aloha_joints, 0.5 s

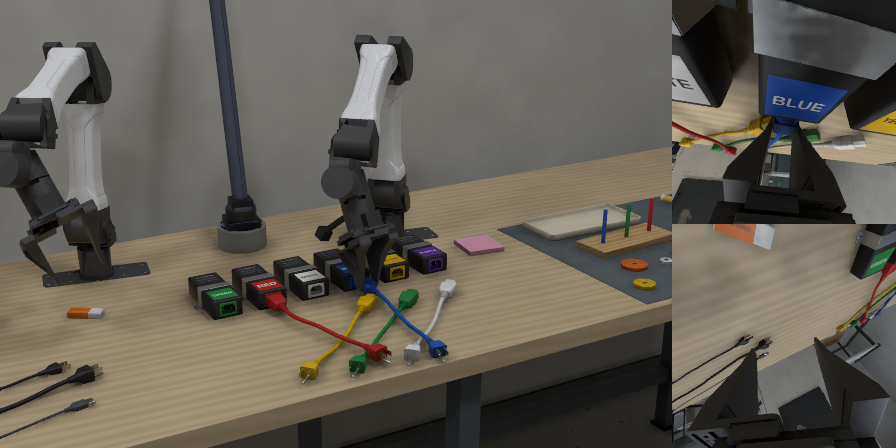R joints -24 -10 117 54 58 -25, 332 -342 122, 47 36 -80, -18 93 32, 75. L joints 35 0 128 31 112 41, 333 154 27, 48 11 -87, -18 98 3, 26. Camera 1884 -395 719, -90 29 -33, 31 95 -1
[0.609, 0.004, 2.228, 0.543, 1.948, 0.708, 0.35, -0.426, -0.169, 2.036, 0.940, 1.017, -0.429, 1.00]

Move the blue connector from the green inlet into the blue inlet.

[0.609, 0.018, 2.228, 0.539, 1.939, 0.709, 0.22, -0.426, -0.169, 2.036, 0.940, 1.017, -0.429, 1.00]
